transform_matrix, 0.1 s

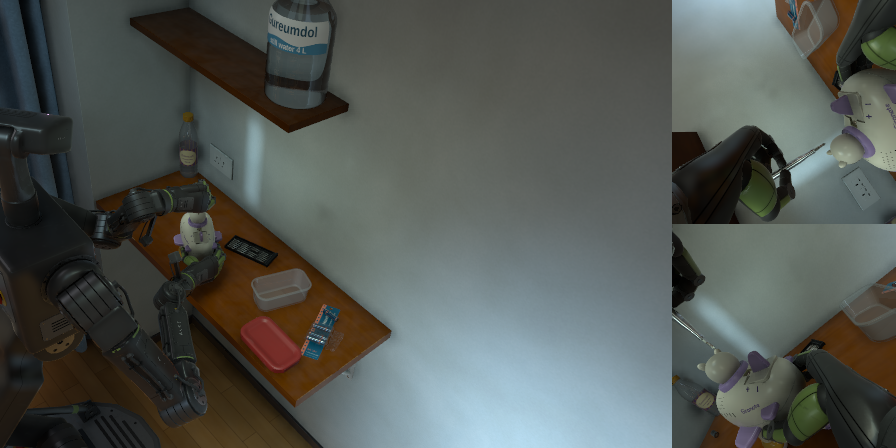R 463 19 81, 44 88 -19, 89 -45 -1, 73, tips 15 3 125, 21 92 126, 4 90 125, -12 85 121, -28 104 102. L 478 38 268, 72 66 -23, -65 75 9, 0, tips 18 -37 107, 19 -55 107, 7 -45 62, -10 -44 55, -22 -42 50. Base. Camera -292 -1062 1271, 61 49 -62, 71 -70 14
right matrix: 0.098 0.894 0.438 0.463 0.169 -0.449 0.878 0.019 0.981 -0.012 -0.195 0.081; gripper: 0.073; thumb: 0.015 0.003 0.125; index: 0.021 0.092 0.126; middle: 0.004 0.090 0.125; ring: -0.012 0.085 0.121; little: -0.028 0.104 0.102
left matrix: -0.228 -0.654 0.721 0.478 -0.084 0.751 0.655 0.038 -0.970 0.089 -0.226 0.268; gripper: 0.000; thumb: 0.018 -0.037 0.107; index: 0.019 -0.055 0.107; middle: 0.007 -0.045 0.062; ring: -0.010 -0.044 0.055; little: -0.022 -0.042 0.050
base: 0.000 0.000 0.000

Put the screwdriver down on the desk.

right matrix: 0.095 0.894 0.439 0.463 0.171 -0.449 0.877 0.019 0.981 -0.008 -0.196 0.081; gripper: 0.058; thumb: 0.019 0.057 0.112; index: 0.020 0.055 0.122; middle: 0.006 0.070 0.122; little: -0.028 0.105 0.101
left matrix: -0.227 -0.655 0.721 0.479 -0.083 0.751 0.655 0.039 -0.970 0.089 -0.225 0.268; thumb: 0.020 -0.049 0.102; index: 0.023 -0.039 0.093; little: -0.022 -0.043 0.049
